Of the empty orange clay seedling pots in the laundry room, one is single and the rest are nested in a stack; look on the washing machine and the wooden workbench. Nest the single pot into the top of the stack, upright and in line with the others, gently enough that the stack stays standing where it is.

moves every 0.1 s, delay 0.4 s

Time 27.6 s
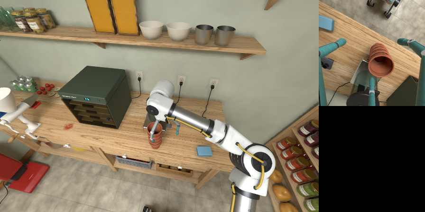C547 R509654342502600503403501523142t500422699i567538700m434538700e578606286 E513547

R509497488
hold
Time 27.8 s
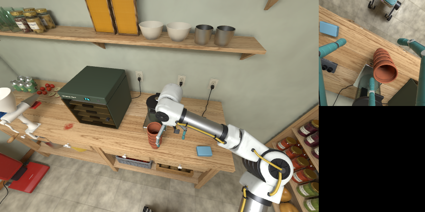C547 R516653335502600503403501523142t500422699i567538700m434538700e587605282 E513547

hold
hold
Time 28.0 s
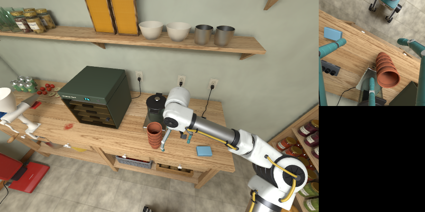C547 R521652329502600503403501523142t500422699i567538700m434538700e592605278 E513547

hold
hold
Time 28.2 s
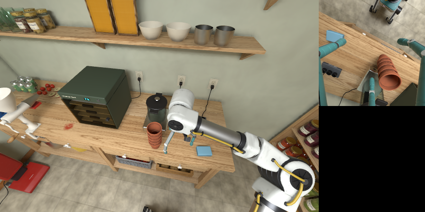C547 R523652327502600502403501523142t500422699i567538700m434538700e595605277 E513547

hold
hold
